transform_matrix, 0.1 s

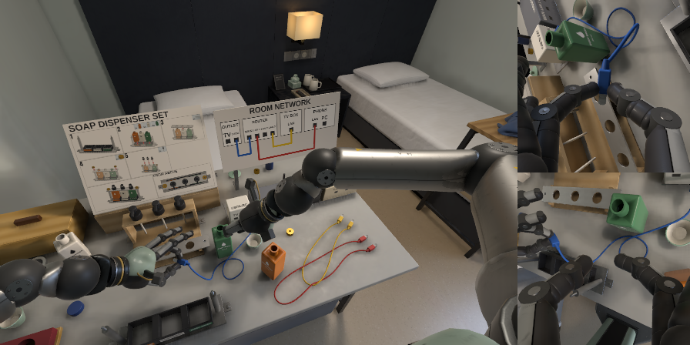R 500 -89 992, 36 47 -81, 26 -88 -40, 22, tips 0 -21 145, 23 101 131, 0 19 146, -23 103 129. L 503 77 926, 29 -66 -70, -62 43 -66, 7, tips 0 13 144, 23 -80 144, 0 -12 145, -23 -80 144. Base. Camera 133 -27 1540, 70 -24 -68, -33 -95 0
right matrix: 0.897 0.262 0.356 0.500 0.068 -0.878 0.475 -0.089 0.436 -0.402 -0.805 0.992; gripper: 0.022; thumb: 0.000 -0.021 0.145; index: 0.023 0.101 0.131; middle: 0.000 0.019 0.146; ring: -0.023 0.103 0.129
left matrix: -0.730 -0.620 0.289 0.503 -0.622 0.426 -0.657 0.077 0.284 -0.659 -0.697 0.926; gripper: 0.007; thumb: 0.000 0.013 0.144; index: 0.023 -0.080 0.144; middle: 0.000 -0.012 0.145; ring: -0.023 -0.080 0.144
base: 0.000 0.000 0.000

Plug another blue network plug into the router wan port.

right matrix: 0.905 0.316 0.285 0.479 0.104 -0.813 0.573 -0.071 0.413 -0.489 -0.769 0.996; index: 0.023 0.103 0.129; middle: 0.000 0.018 0.146; ring: -0.023 0.102 0.129
left matrix: -0.854 -0.451 0.257 0.498 -0.471 0.464 -0.750 0.038 0.219 -0.762 -0.609 0.941; gripper: 0.000; thumb: 0.000 -0.004 0.136; index: 0.023 -0.079 0.145; middle: 0.000 0.014 0.132; ring: -0.023 -0.079 0.145
